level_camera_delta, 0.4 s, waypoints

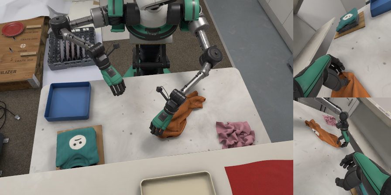R -130 925 641, 0 100 0, 70 0 -71, 40, tips 15 20 124, 21 74 125, 4 74 125, -13 75 121, -28 77 109. L 74 1048 479, 0 100 0, 72 0 69, 27, tips 15 -26 124, 21 -68 125, 4 -68 125, -12 -68 122, -28 -69 109. Base. Camera 1093, 1 85 53, 100 -2 0

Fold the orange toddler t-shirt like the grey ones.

R500500500t500500500r500500500l500500500 L500499500500500500508t500505500i500496500m500496500r500496500l501494500 B500500500
